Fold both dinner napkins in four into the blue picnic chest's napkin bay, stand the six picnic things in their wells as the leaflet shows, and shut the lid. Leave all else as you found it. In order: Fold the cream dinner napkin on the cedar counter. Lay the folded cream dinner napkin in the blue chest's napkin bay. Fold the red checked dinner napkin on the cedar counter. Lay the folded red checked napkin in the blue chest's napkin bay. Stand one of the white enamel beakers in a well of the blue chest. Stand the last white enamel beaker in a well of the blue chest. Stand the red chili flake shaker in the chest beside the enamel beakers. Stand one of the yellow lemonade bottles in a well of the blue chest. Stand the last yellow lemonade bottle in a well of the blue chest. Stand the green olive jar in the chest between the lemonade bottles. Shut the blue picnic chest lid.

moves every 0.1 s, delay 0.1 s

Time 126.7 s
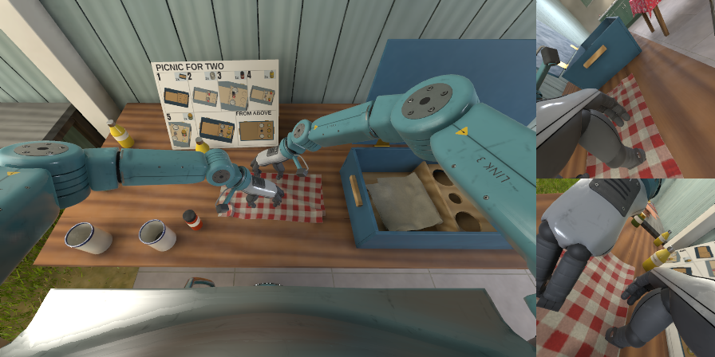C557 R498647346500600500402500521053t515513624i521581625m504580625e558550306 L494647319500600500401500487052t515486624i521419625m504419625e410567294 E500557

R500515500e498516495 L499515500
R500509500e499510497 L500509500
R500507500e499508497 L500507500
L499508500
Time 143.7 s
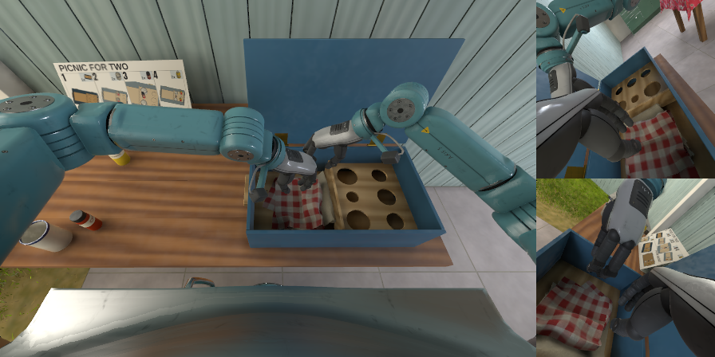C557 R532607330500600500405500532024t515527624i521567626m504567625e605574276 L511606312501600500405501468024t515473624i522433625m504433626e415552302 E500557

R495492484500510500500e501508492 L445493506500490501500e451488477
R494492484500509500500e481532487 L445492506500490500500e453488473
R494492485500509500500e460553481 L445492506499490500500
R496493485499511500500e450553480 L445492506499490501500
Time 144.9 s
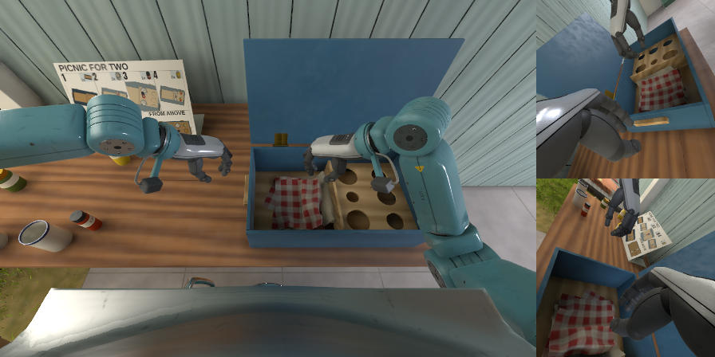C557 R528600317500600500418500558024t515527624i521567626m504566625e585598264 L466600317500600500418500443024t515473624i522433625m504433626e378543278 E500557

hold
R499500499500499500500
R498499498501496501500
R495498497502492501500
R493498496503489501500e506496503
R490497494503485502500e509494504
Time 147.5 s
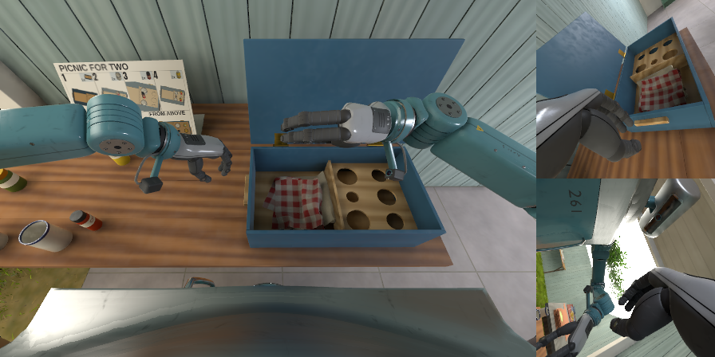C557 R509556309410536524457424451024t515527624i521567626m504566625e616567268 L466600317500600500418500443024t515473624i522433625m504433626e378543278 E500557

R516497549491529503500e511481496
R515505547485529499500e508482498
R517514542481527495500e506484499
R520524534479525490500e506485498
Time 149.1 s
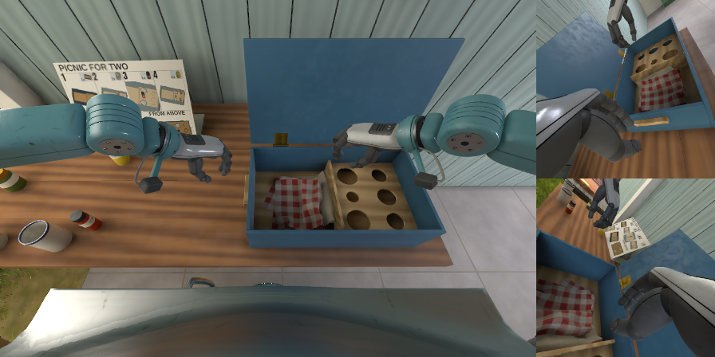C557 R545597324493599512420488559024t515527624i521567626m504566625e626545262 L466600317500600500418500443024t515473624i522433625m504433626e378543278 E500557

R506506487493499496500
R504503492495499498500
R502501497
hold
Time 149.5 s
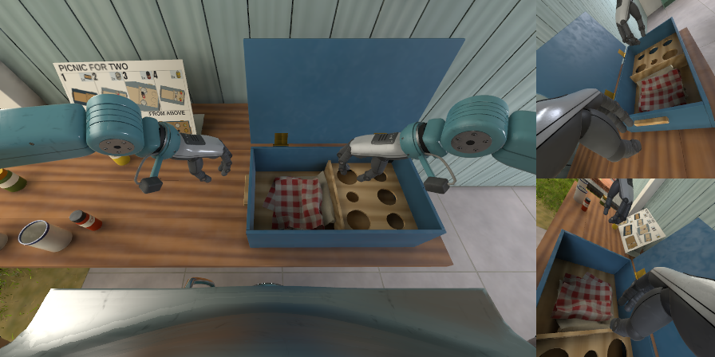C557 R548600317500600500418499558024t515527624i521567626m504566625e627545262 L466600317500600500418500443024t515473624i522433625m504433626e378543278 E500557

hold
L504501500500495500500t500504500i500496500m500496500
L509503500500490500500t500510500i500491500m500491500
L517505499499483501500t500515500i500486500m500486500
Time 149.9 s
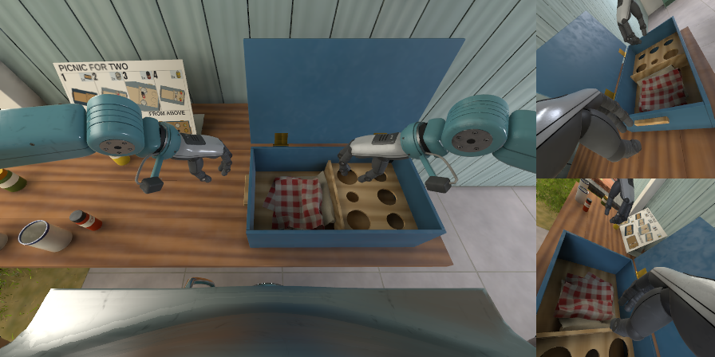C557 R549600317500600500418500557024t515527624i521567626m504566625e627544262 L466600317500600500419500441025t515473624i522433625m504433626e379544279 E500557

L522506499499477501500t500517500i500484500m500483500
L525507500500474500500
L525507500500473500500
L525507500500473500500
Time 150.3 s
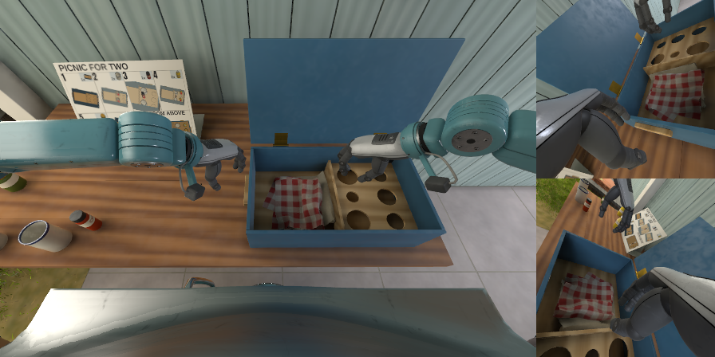C557 R549600317500600500418500557024t515527624i521567626m504566625e627544262 L475603317499600499441499420060t515490624i522416626m504415626e387550287 E500557

L525507500500473500500
L525507499500474500500e546516520
L525507500500474500500e548515517
L525508500499473500500e550516513
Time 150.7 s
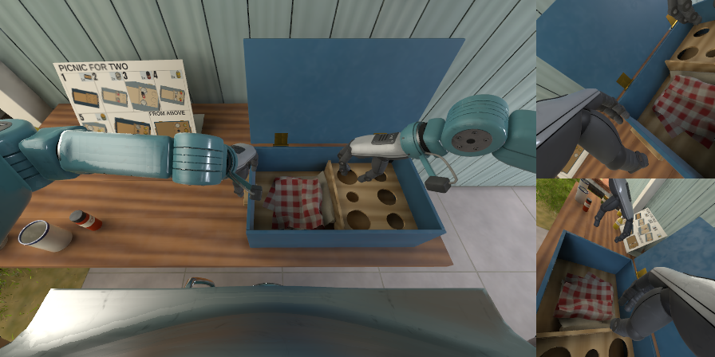C557 R549600317500600500418500557024t515527624i521567626m504566625e627545262 L485606317500600499476499403064t515493624i522414625m504413626e405558296 E500557

L525508500499473500500e550517509
L524508499499473500500e550513506
L523511499500473500500e547505505
L518520498500480501500e537498504
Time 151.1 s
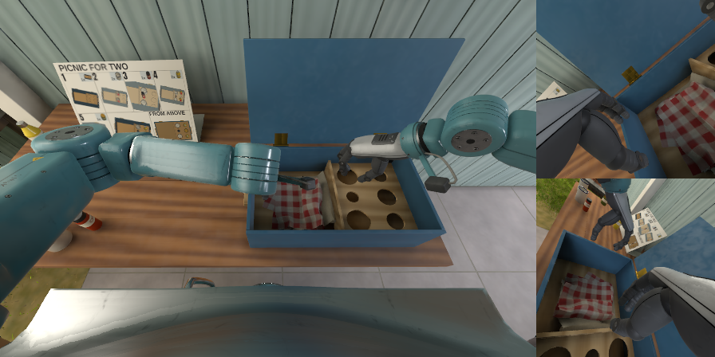C557 R549600317500600500418500557024t515527624i521567626m504566625e627545262 L496609317501600497515497401064t515493624i522414625m504413626e426564301 E500557

L513530497500488501500e524503500
L506542496500494500500e512514494
L502551494e505522489
L500555494e502524487
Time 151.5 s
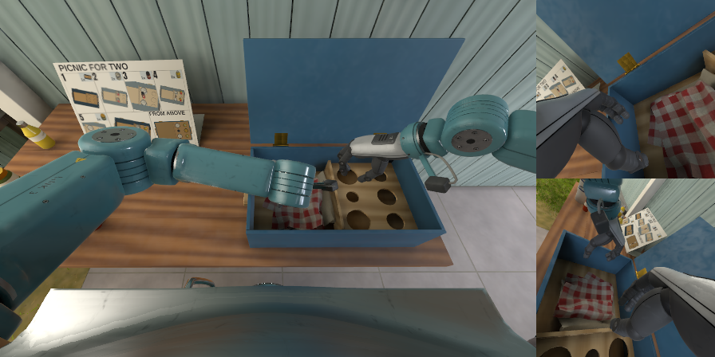C557 R549600317500600500418500557024t515527624i521567626m504566625e627544262 L502621316500600497536497407064t515493624i522414625m504413626e438567300 E500557

L500554494e502527484
L500544495
L500532497
L500520499
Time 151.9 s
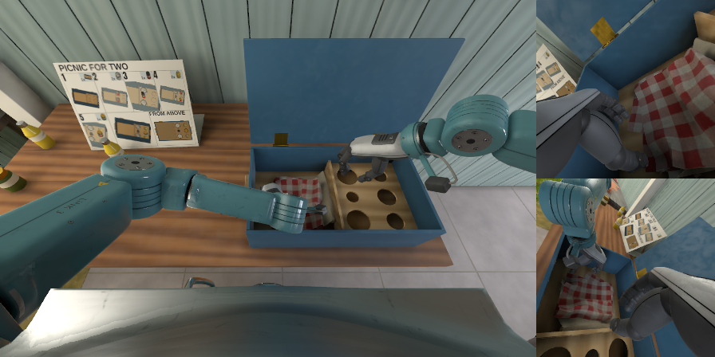C557 R549600317500600500418500557024t515527624i521567626m504566625e627544262 L502643313500600497536497407064t515493624i522414625m504413626e440577294 E500557

L500514499
L500509500
L500505500
L500504500
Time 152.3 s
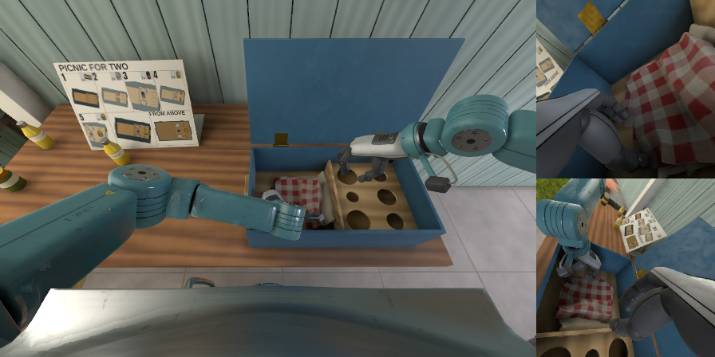C557 R549600317500600500418500557024t515527624i521567626m504566625e627545262 L502650313501600498536498407064t515493624i522414625m504413625e441580292 E500557

Li500499500
hold
Li500498500
hold
L499503500497500499500
hold
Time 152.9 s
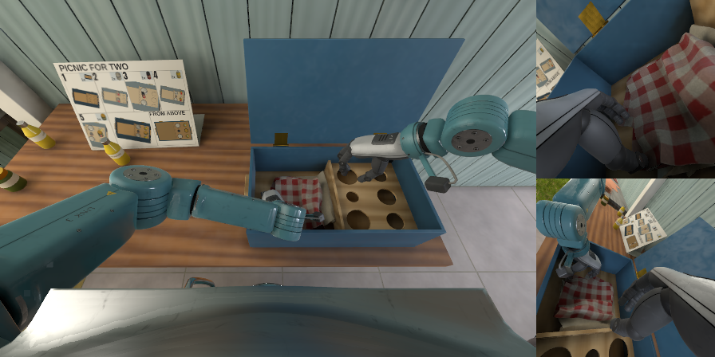C557 R549600317500600500418500557024t515527624i521567626m504566625e627545262 L502650313500600499536499407064t515493624i521414625m504414625e441580292 E500557

L499503500497500499500i500498500
hold
hold
L499504497500499500500t500494500i500505500m500505500
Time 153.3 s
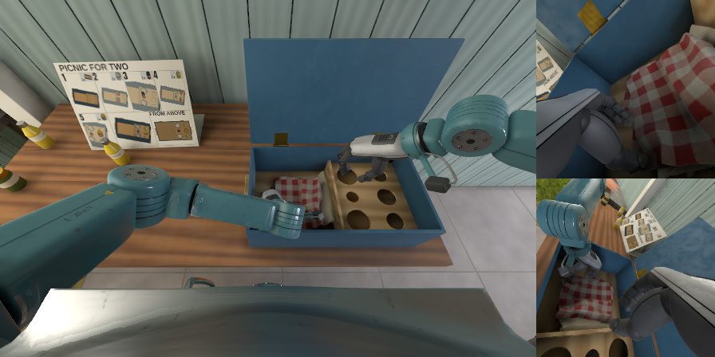C557 R549600317500600500418500557024t515527624i521567626m504566625e627545262 L502650313501600497536497407064t515493624i521414625m504413625e440580292 E500557

L500503495502497501500t500488500i500511500m500511500
L500503494502496501500t500488500i500512500m500512500
L500503495500495501500t500489500i500512500m500512500
L499502496499495500500t500490500i500512500m500512500
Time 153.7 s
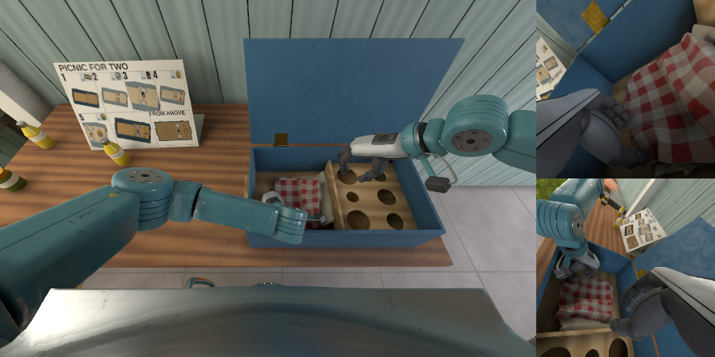C557 R549600317500600500418500557024t515527624i521567626m504566625e627545262 L502650312500600500539500408048t515485624i521421625m504422625e442581291 E500557

L499503496499495500500t500490500i500511500m500511500
L499503496500495500500t500490500i500505500m500505500
L500503495500494501500t500496500i500505500m500503500
L499503496500493501500t500495500
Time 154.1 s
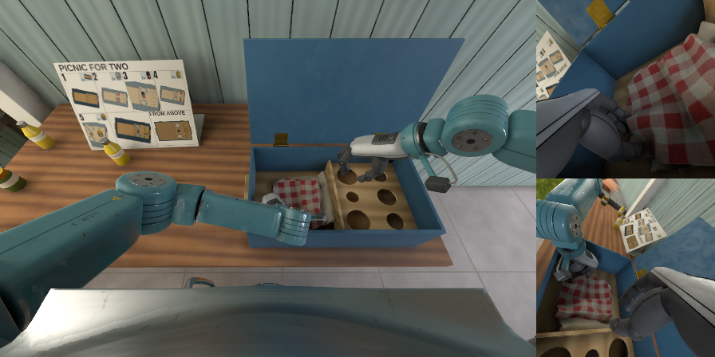C557 R549600317500600500418500557024t515527624i521567626m504566625e627545262 L502650311501600500546499411027t515476625i521433626m504434625e443583290 E500557

L500503495500493501500t500494499i500505499m500503500
L500503494500492501500t501483495i499512496m500507498
L501503494501490501500t502477492i499516495m500509497
L501503493502488501500t501486495i499510497m500506498
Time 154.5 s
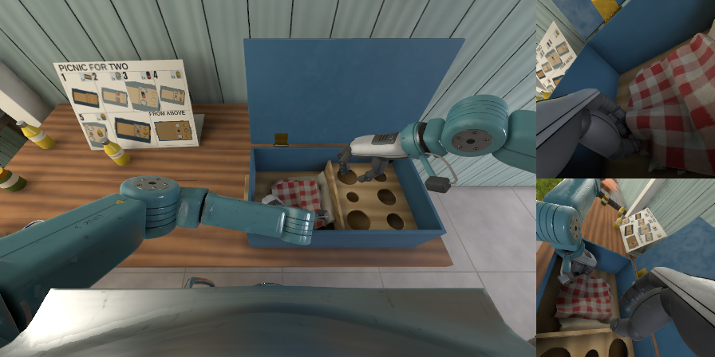C557 R549600317500600500418500557024t515527624i521567626m504566625e627545262 L502650309501600498554498416015t515468624i521438624m504437625e445584289 E500557

L501502493502487501500t500498500i500501500m500502500e511512487
L501502493502486502500t500503501i500499501m500499501e512515483
L501502494503487502500t500504502m500499501e513514482
L501502496503491502500t500505502i500499501e510509488
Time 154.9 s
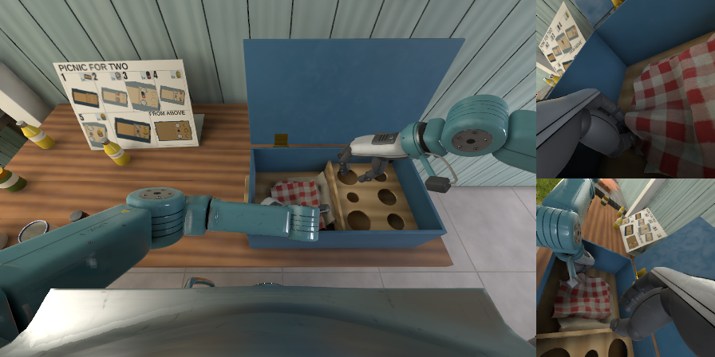C557 R549600317500600500418500557024t515527624i521567626m504566625e627545262 L502650307502600497568496427001t516459621i521444623m504442624e447588284 E500557

Lt500505502i500498501m500499501
Lm500500501
L501502498
Lt500502501
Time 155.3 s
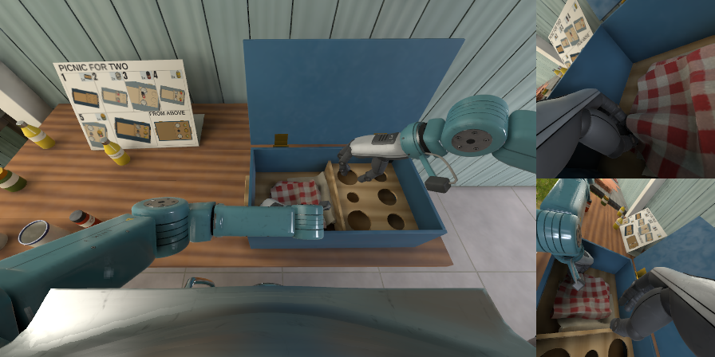C557 R549600317500600500418500557024t515527624i521567626m504566625e627545262 L502650307502600497574497432006t515464623i520444624m504442624e449590282 E500557

L501501498t500503501i501497502m500498501
L501499499t500505501i501494502m500495501
L501495500t500507501i500491501m500492501
L500490501t500506500m500493500
L500477505502505501500t500504500i500495500e497490511
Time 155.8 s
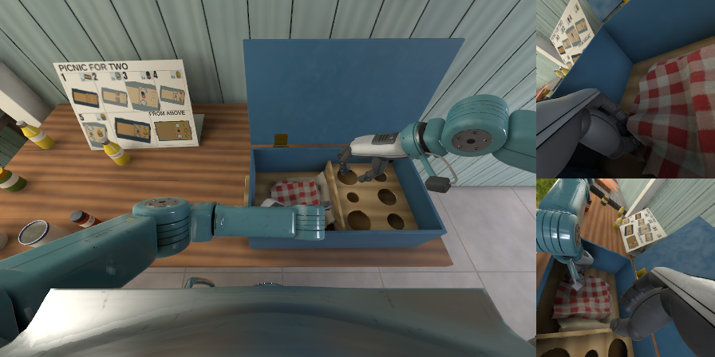C557 R549600317500600500418500557024t515527624i521567626m504566625e627544262 L502649307501600498574498432015t515469624i521439626m504438625e449590282 E500557

L500463509502511501500e492473527
L500454510502516501500e490460536
L499452511502517501500e490457534
L500459509501514501500e492466524
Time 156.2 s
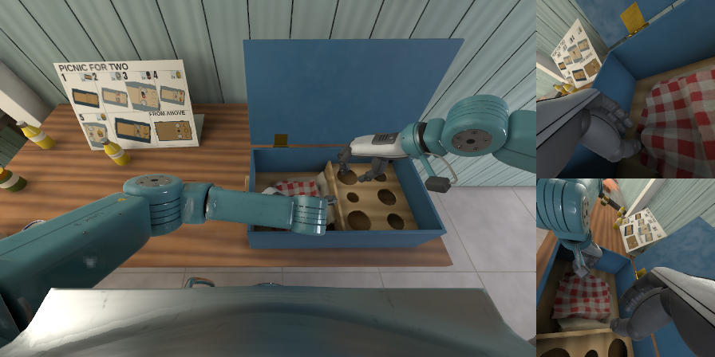C557 R549600317500600500418500557024t515527624i521567626m504566625e627545262 L502635310500600501564501423023t515472624i521434625m504434625e446580291 E500557

L500471506500510501500e495477515
L500485503500505501500
hold
L500499500500500500500
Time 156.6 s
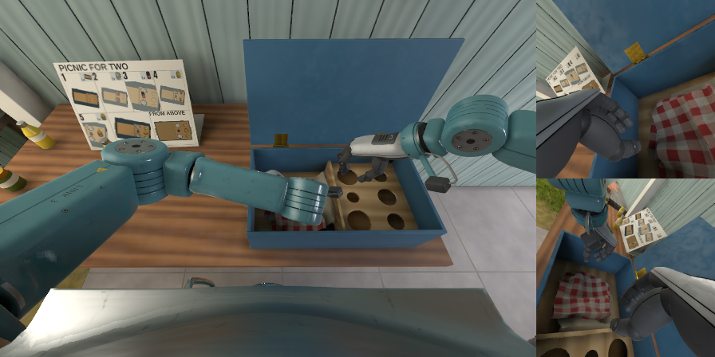C557 R549600317500600500418500557024t515527624i521567626m504566625e627545262 L502622313499600503551503414024t515472624i521434625m504434625e444570299 E500557

hold
hold
L500493500e501490505
L500483500e502478510
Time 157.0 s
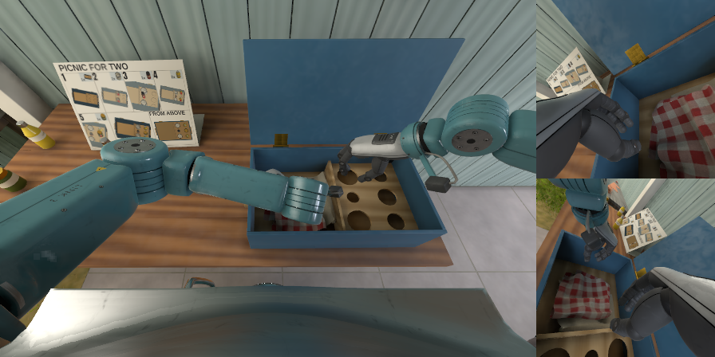C557 R549600317500600500418500557024t515527624i521567626m504566625e627544262 L502622313499600503551503414024t515472624i521434625m504434625e444570299 E500557

R499500500 L498472501500501500500e500468513
R497500500 L495466501500503500500e496463514
R493500500 L489472502500512500500e485458514
R490500500 L483484502499522501500e470461511
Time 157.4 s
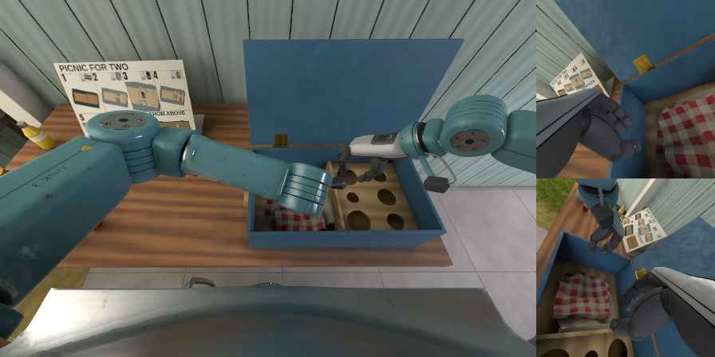C557 R548600317500600500418500557024t515527624i521567626m504566625e626545262 L501612313499600503549503413024t515472624i521434625m504434625e443558304 E500557

R487500500 L478492503499527501500e460471505
R487500500 L477494503499528500500e454478500
R488500499 L478494503499527500500e452481496
R488500500 L478494502499526500500e451486491
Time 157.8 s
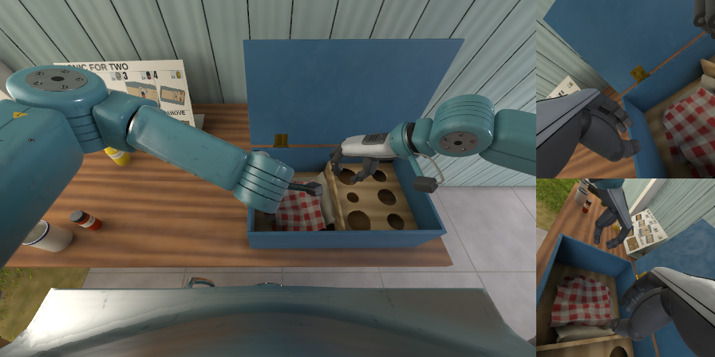C557 R543600317500600500418500557024t515527624i521567626m504566625e625546266 L493607314500600503515503401024t515472624i521434625m504434625e428544306 E500557

R488500500 L478495502499526500500e450490486
R487500500 L478495502499526500500e450487483
R487500500500500499500 L478494503499526500500
R488500500e494500511 L478495503499527501500
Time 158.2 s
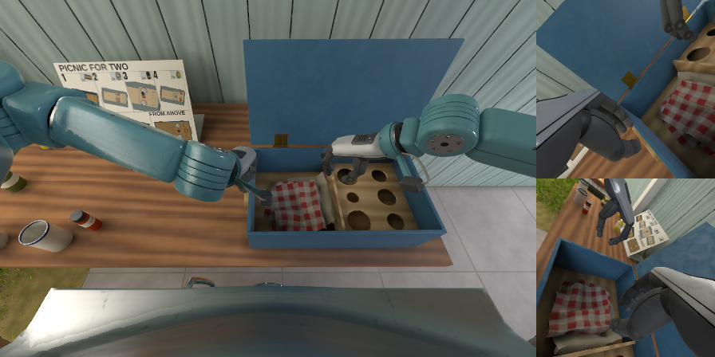C557 R538600317500600500418500557024t515527624i521567626m504566625e622547270 L484604315500600502477502403024t515472624i521434625m504434625e407539301 E500557

R488500500 L478495503499527501500
R488500500 L477495503499526500500
R488500500 L478495503499526500500
R488500500 L479495503499526500500
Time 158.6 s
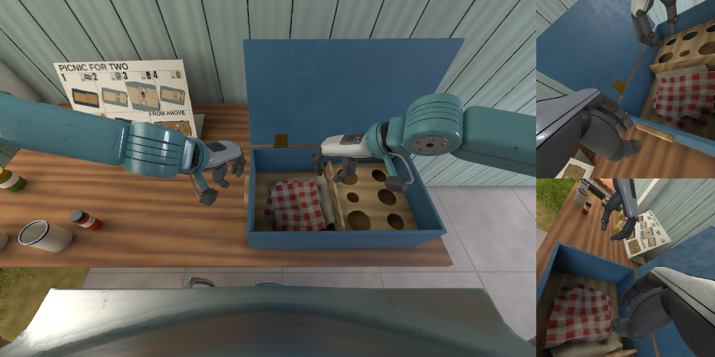C557 R533600317500600500418501557024t515527624i521567626m504566625e619548274 L474602316500600500442500419024t515472624i521434625m504434625e390532291 E500557

R490500500 L483495503500522500500e484480483
R493500500 L488496502500516500500
R497500500 L494498501500509500500
hold
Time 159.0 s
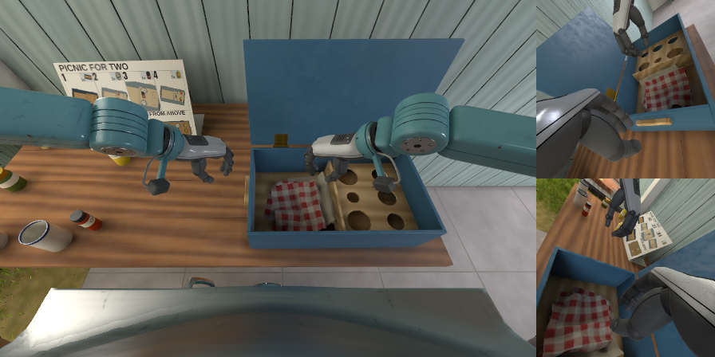C557 R529600317501600500418501557024t515527624i521567626m504566625e616549278 L467600317500600500419500441024t515472624i521434625m504434625e382525283 E500557

L499500500
R499500500
hold
B500503500
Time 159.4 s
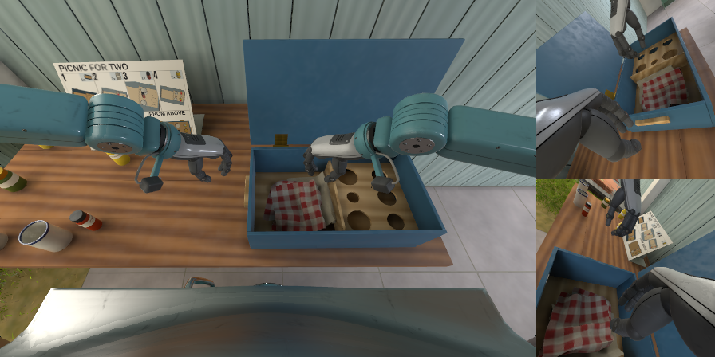C557 R528600317500600500418500557024t515527624i521567626m504566625e616549278 L466600317500600500418500443024t515472624i521434625m504434625e382524283 E500557

B499508500
B498515500
B498522500
B497530501
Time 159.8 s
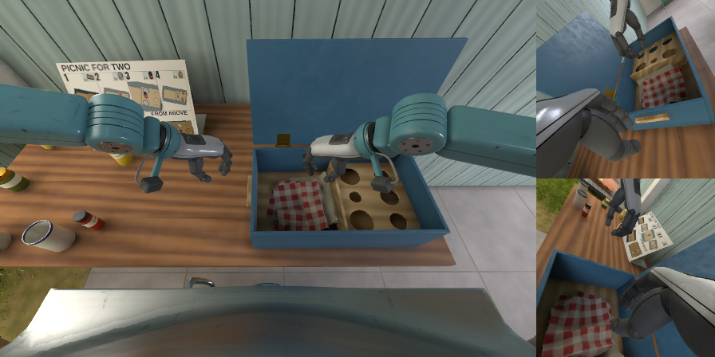C557 R528600317500600500418500557024t515527624i521567626m504566625e616549278 L466600317500600500418500443024t515472624i521434625m504434625e381524283 E500557

B496536501
R499500500 B495542501
B495548501
B495553501
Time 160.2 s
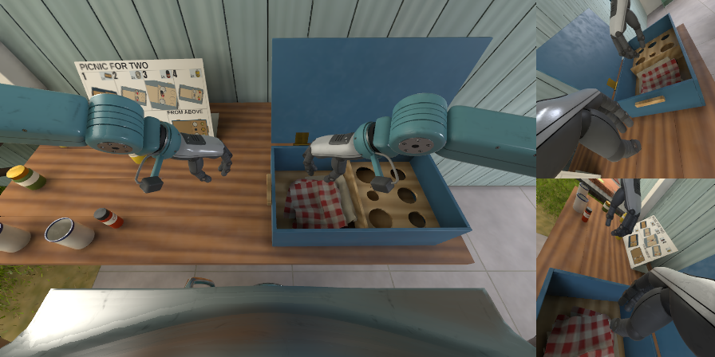C557 R528600317500600500418500557024t515527624i521567626m504566625e616549278 L466600317500600500418500443024t515472624i521434625m504434625e382524283 E500557

B494557500
B493561501
B493564501
B493567501
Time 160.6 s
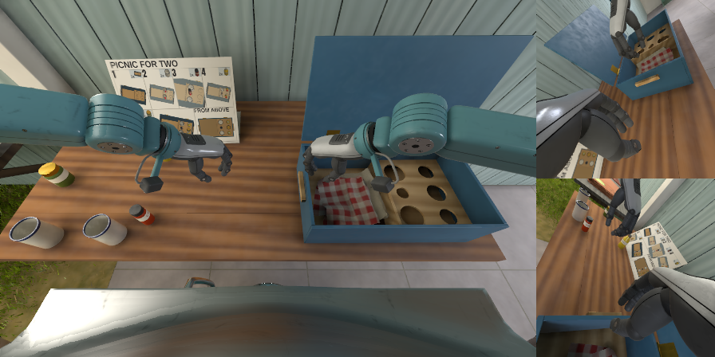C557 R528600317500600500418500557024t515527624i521567626m504566625e616549278 L466600317500600500418500443024t515472624i521434625m504434625e382524283 E500557

B493569501
B492571501
B492571501
B492571501
